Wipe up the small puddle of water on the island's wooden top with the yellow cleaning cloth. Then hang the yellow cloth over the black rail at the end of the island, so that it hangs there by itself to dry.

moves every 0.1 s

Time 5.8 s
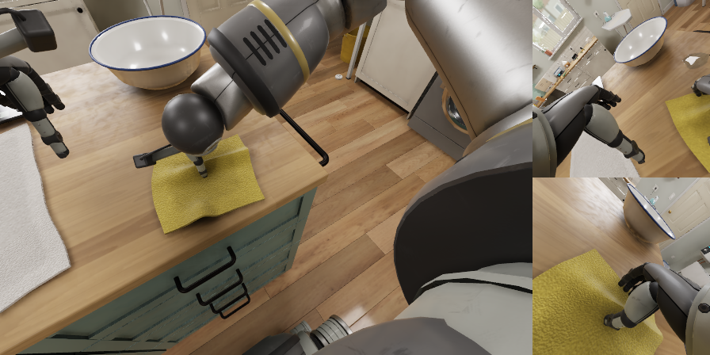C554 R465595329499600500465500594051t512506604i517571605m503568605r490564602l477560592e538516337 L431554309500600500553500415081t513510603i518411604m503410605r489410602l476412586e384528238

R501503500t500505500i500495500m500495500r500495500l500495500
Rt500505500i500495500m500495500r500495500l500495500
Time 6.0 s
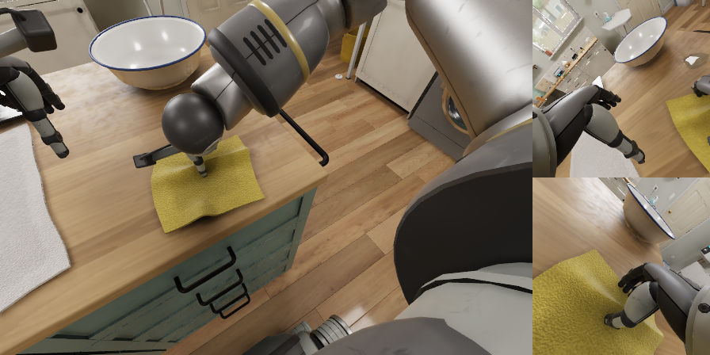C554 R465595329499600500465500594047t512508604i517569605m503566605r490561602l477557592e538516337 L431554309500600500553500415081t513510603i518411604m503410605r489410602l476412586e384528238

Rt500506500i500495500m500495500r500495500l500495500
Ri500495500m500495500r500495500l500495500
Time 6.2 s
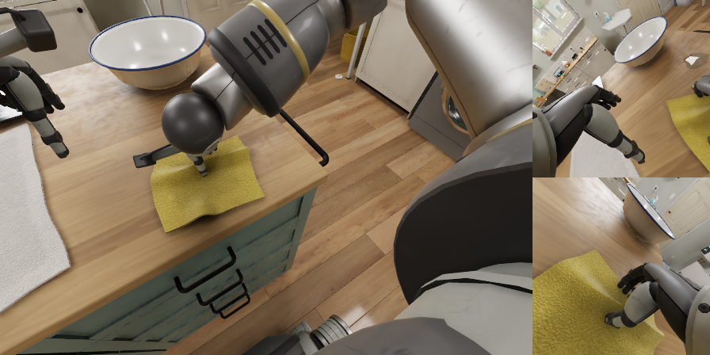C554 R465595329499600500465500594043t512509604i517567605m503563605r490558602l477553592e538516337 L431554309500600500553500415081t513510603i518411604m503410605r489410602l476412586e384528238

Rt501506500i500495500m500495500r500495500l500495500
R501504500t501506500i501495500m500496500r500495500l500495500
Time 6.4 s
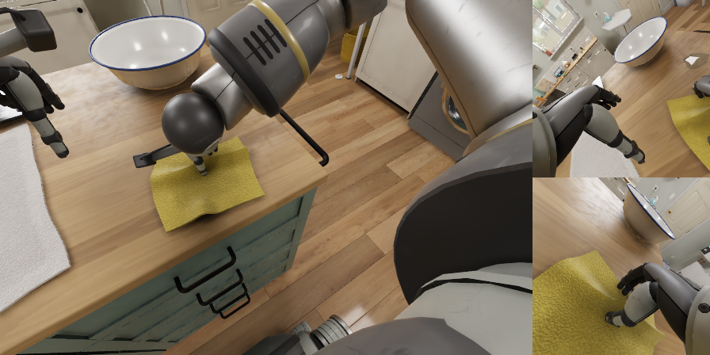C554 R465595329499600500465500594039t512511604i517565605m503561605r490555602l477550592e538516337 L431554309500600500553500415081t513510603i518411604m503410605r489410602l476412586e384528238

Rt501506500i501495500m500495500r500495500l500495500
Rt500506500i500495500r500495500l500495500
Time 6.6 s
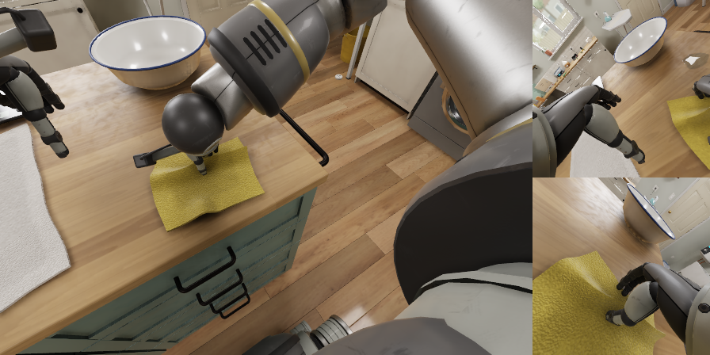C554 R465595329499600500465499594035t512513605i518562605m503558605r490552602l477547592e538516337 L431554309500600500553500415081t513510603i518411604m503410605r489410602l476412586e384528238

Rt500507500i500495500m500495500r500495500l500495500
Rt500507500i500495500m500495500r500495500l500495500
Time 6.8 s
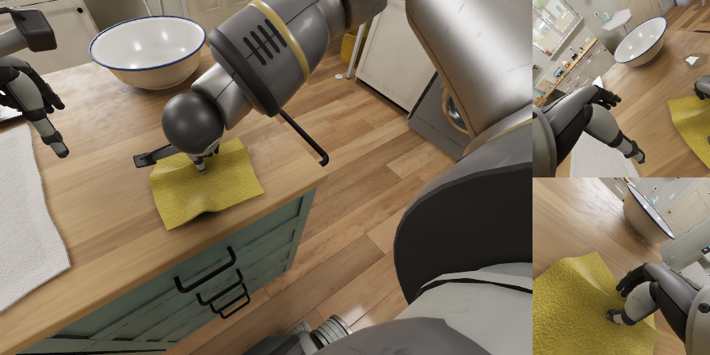C554 R465595329499600500465500594031t512514605i517560605m503557605r490549602l476544592e538516337 L431554309500600500553500415081t513510603i518411604m503410605r489410602l476412586e384528238

Rt500507500i500495500m500495500r500495500l500495500
R501503500t500508500i500494500m500495500r500495500
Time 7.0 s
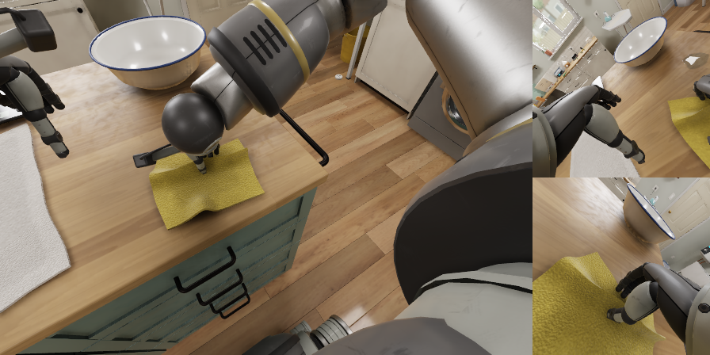C554 R465595329499600500465500594028t512516605i518558606m503555606r490546602l476541592e538516337 L431554309500600500553500415081t513510603i518411604m503410605r489410602l476412586e384528238

Rt500504500i500494500m500494500r500494500
Ri500493499m500494499r500494500
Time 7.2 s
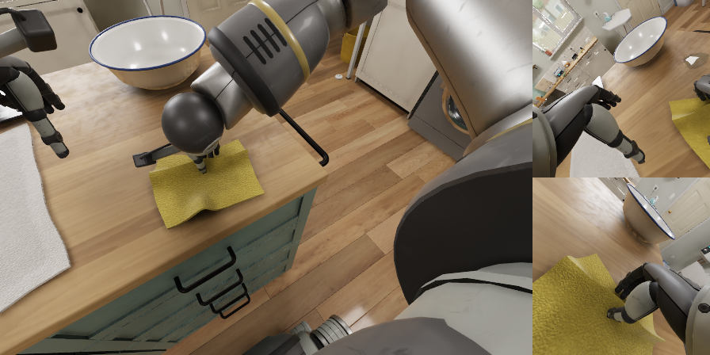C554 R465595329499600500465500594026t512516605i518556606m503553606r490542603l476540592e538516337 L431554309500600500553500415081t513510603i518411604m503410605r489410602l476412586e384528238

R501504499500500499500i500493499m500493499r500495499
Ri500493499m500493499
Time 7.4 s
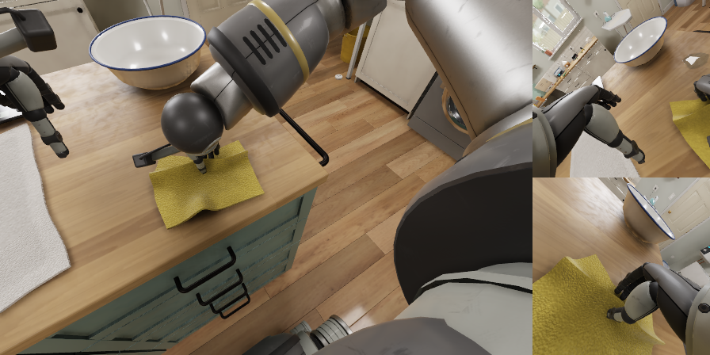C554 R465595329500600501465499594024t512515605i518553606m503550606r489540602l476540592e538516337 L431554309500600500553500415081t513510603i518411604m503410605r489410602l476412586e384528238

hold
Ri500493499m501498499
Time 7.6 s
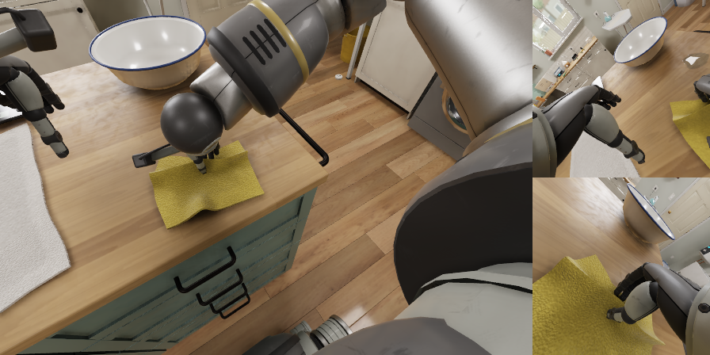C554 R465595329500600501465499594022t512515605i518550605m503550606r489539602l476540592e538516337 L431554309500600500553500415081t513510603i518411604m503410605r489410602l476412586e384528238

Ri500494500r500499500
Ri500495500
